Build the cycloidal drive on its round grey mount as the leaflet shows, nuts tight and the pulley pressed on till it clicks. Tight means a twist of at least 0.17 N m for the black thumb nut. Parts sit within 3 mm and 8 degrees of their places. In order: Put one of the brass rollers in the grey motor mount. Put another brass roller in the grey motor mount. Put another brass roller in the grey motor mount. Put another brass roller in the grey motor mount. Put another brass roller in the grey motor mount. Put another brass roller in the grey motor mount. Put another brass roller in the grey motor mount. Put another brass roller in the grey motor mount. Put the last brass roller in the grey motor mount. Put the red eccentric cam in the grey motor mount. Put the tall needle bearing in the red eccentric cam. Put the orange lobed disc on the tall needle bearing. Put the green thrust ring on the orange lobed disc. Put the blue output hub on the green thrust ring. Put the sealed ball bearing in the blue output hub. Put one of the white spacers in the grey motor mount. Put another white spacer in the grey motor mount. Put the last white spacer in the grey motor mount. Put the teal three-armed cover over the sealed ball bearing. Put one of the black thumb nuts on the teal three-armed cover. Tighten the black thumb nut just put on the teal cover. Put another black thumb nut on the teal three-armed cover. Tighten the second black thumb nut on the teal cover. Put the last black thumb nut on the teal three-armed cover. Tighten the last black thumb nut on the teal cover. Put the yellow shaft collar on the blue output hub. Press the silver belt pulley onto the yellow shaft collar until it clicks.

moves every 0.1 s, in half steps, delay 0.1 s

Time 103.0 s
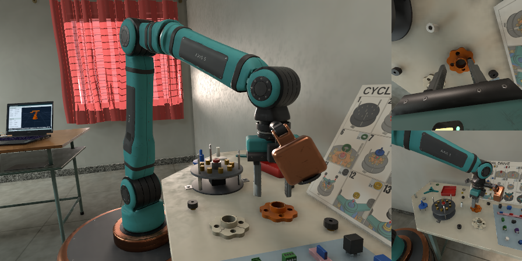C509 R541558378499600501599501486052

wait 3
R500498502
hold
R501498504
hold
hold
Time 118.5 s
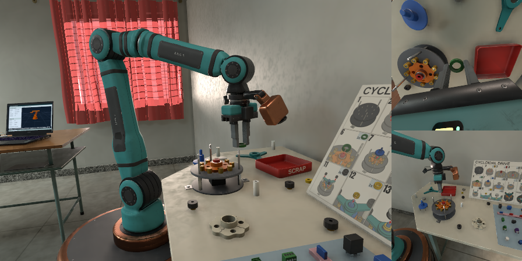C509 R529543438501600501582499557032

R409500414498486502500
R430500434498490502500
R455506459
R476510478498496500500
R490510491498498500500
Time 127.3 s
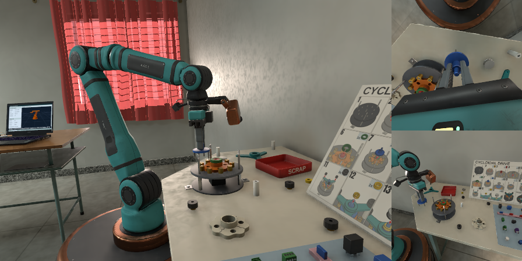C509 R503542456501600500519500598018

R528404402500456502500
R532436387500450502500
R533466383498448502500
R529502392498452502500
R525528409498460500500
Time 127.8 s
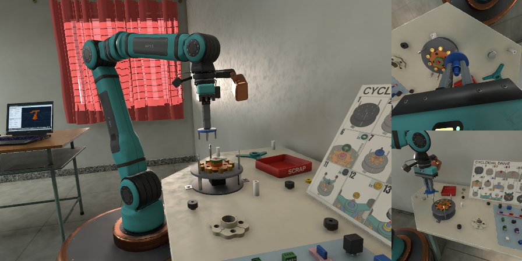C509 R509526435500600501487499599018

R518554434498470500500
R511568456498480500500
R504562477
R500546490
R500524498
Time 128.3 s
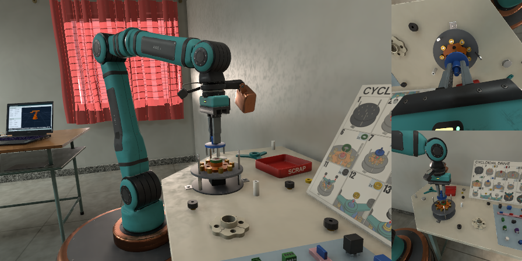C509 R513538423500600500469500595018

hold
hold
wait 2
R498502500
R500508500
R500512500
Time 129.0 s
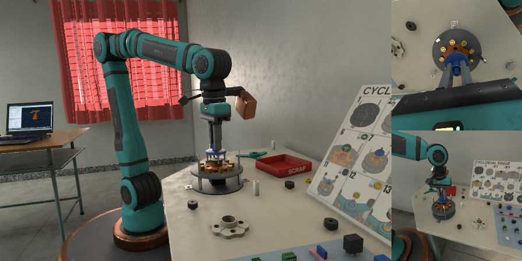C509 R513540423500600500469500595018

R500512500
R498512500
R498512500
R498512502
R498510502
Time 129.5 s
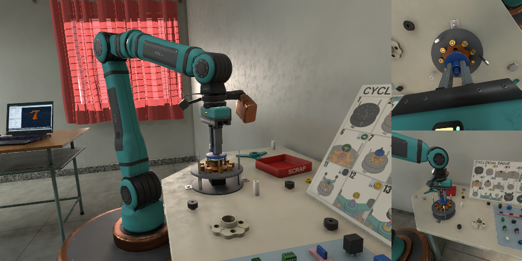C509 R513543423500600500469500595018

hold
R496502503
hold
R498498502
hold
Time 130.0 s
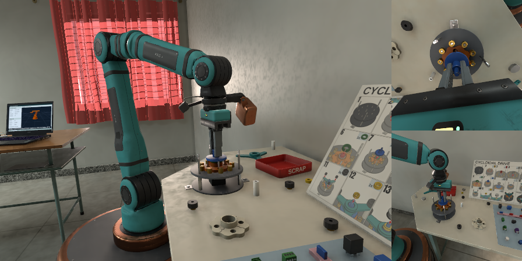C509 R513544424500600500469500595018

hold
R498498500500500500510
R498498500500500500508
hold
hold
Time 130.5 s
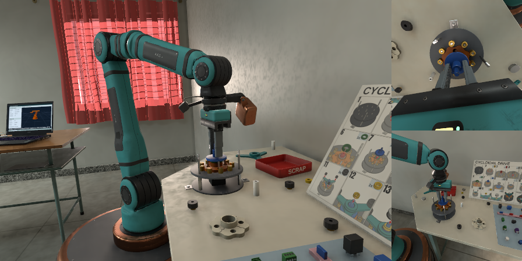C509 R513544423500600500469500595026

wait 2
R498486502
R498470502
R498450502
R500438502
R512446502500496500500
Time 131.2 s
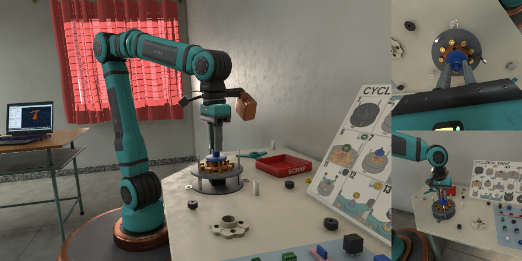C509 R513538424500600500469500595026

R529464501500492500500
R557486503500486500500
R583500500500480500535
R613514498500472500500
R637524494500464500500
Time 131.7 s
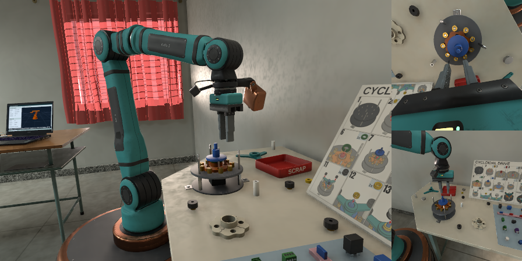C509 R525535424499600500459500591052

R652540489502456500500
R658552486502448500500
R659568484502446498500
R659576484500444498500
R658578488500450498500
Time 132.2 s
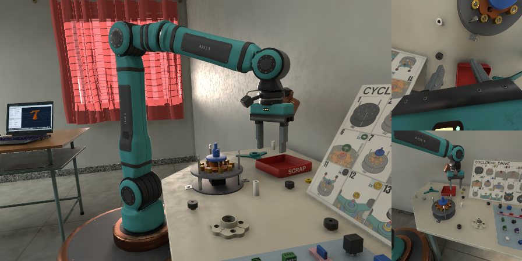C509 R558546421499600500430499571061

R653572495500454498500
R636562502502462498500
R615548507500470498500
R583534509500480498500
R556520509500486498500
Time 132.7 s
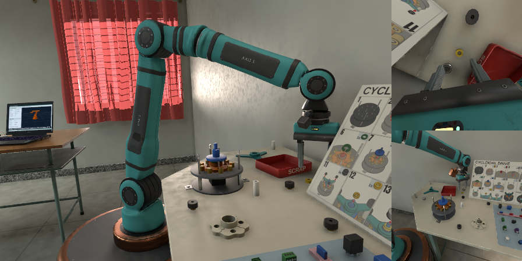C509 R586559421499600500414499550061

R529510505
hold
hold
hold
R498502502
R498508502
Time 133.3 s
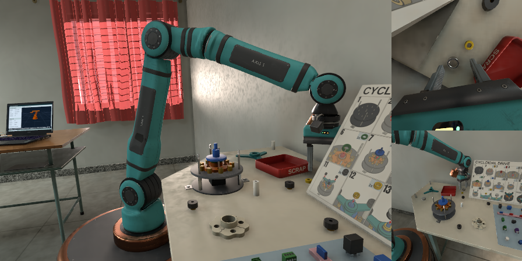C509 R589561421500600500412500547061

R498518502
R498524502
R498524502
R500518502
R500510500
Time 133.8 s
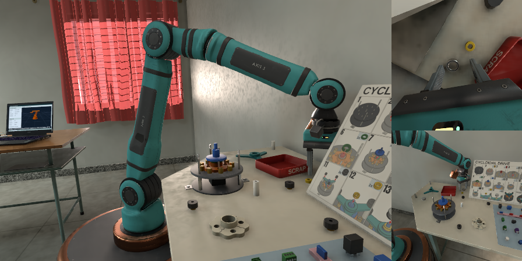C509 R589565422500600500412500547061

hold
hold
R498498502500500500490
hold
hold
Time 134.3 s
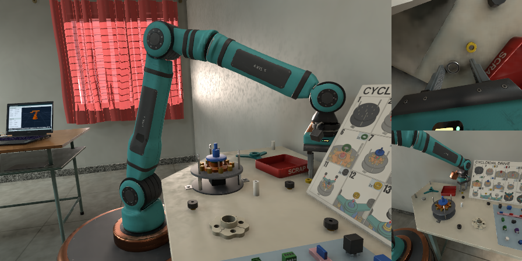C509 R590566421500600500412500547051

hold
R498496502500500498490
hold
R498496500500500500460
R498498500500500500500
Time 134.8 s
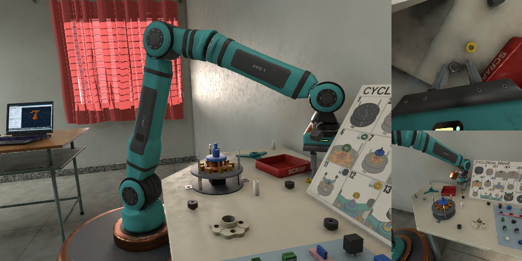C509 R589566422500600500412500547031

hold
hold
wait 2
R498492502
R496484503
R484470503500502500500
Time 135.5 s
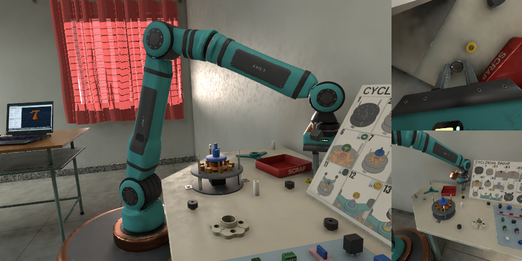C509 R589565422500600500412500547030

R466454502500506500500
R434436503500512500500
R403420504500520500500
R369406505500528500500
R345398505500534500500
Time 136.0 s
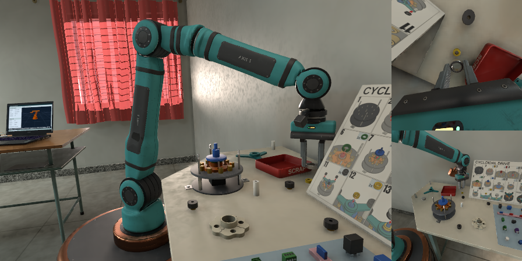C509 R575553422500600501417500556030

R331400506500542500500
R325410507500548502500
R325428509498548502500
R327442508498546502500
R333460507498540502500
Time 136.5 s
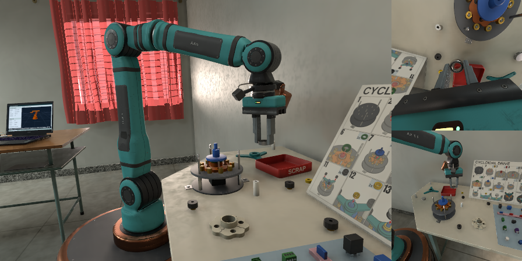C509 R540535423501600500439500579030

R343474506500536502500
R369488505500528502500
R399496504500520502500
R438502502498512502500
R465508500
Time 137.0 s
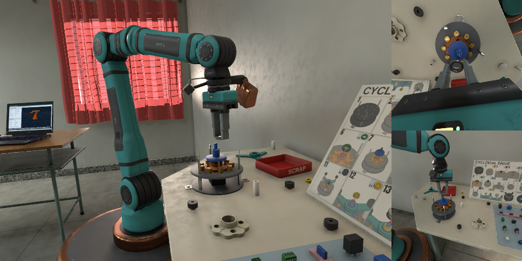C509 R514532424501600500455500589030

hold
R494504501
hold
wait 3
R498502500502502500500
R498506500
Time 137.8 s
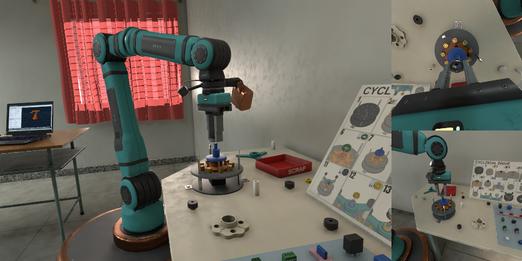C509 R512534424500600500456500590030

R498510500504500499500
R500512500504500501500
R500512498
R500512498502500502500
R498512498502500500500
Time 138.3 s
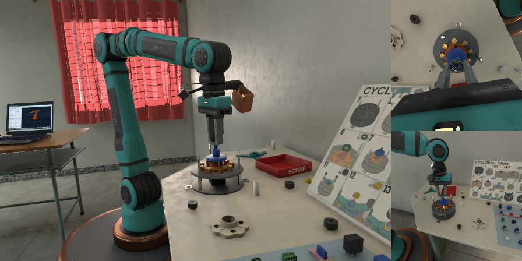C509 R513536423500600502457498590030

R498512500504500499500
R498512500
R500512500504500501500
R500510500
R498508500
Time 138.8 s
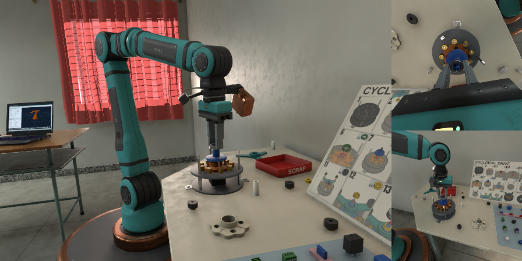C509 R513539423499600505457495590030

R497504505
R497502509
R496502511
R496502511
R497502507494500499500
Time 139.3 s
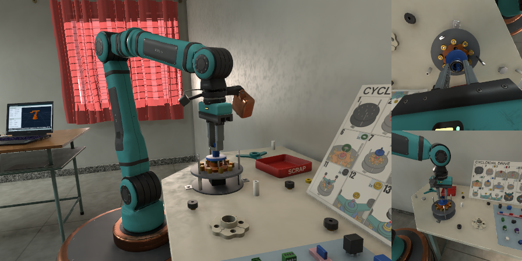C509 R512540424499600505457495590030

R498502502489500498500
R500504498489500498500
R499506496
R499508494
R499510496
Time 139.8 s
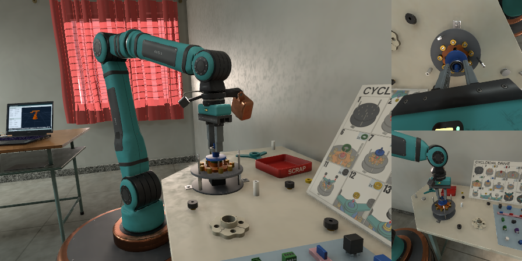C509 R512541424500600500457500590030

R498512498
R498512502
R498512502
R498512502
R498508500
